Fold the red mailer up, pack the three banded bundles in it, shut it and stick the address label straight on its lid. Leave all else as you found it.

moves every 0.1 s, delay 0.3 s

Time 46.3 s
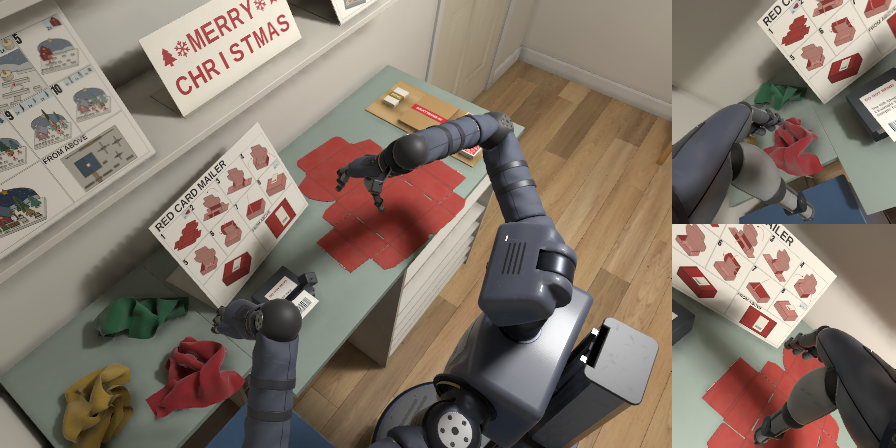C552 R516729448500600500418500558096t515488623i521606624m504606625r487607622l472604602e597707481 L460733361500600500582500443096t515512623i521394624m504394625r487393622l472396602e476724276

hold
R500498500 L500498500
R500494500e500494500 L500494500e500494500
R500489500e500488500 L500489500e500488500
R501484500e500483500 L501484500e500483499
R501479500e500480500 L501479499e500480500
R500474500e500477499 L500474500e500477501
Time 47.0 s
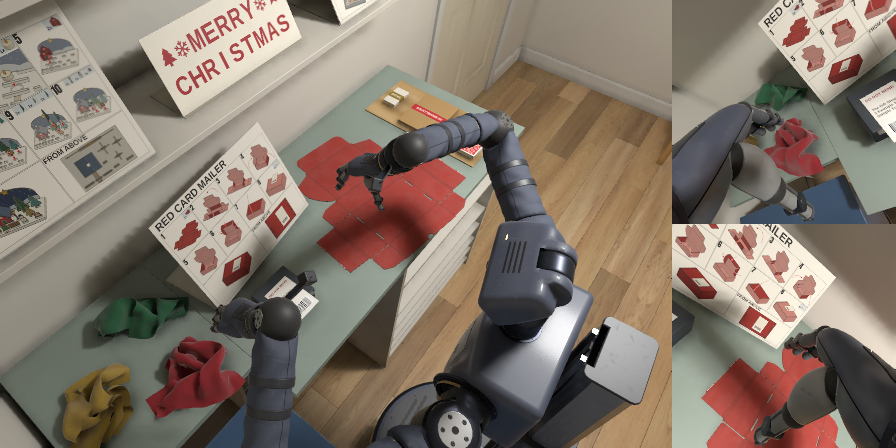C552 R516727448500600500418500558096t515488623i521606624m504606625r487607622l472604602e597706481 L460731361500600500582500442096t515512623i521394624m504394625r487393622l472396602e476723277

R500475500e499478499 L500475500e499478502
R500477500e500479500 L500477500e499479501
R500479500e500479500 L500479500e500479500
R500479500e500479500 L500479500e500479500
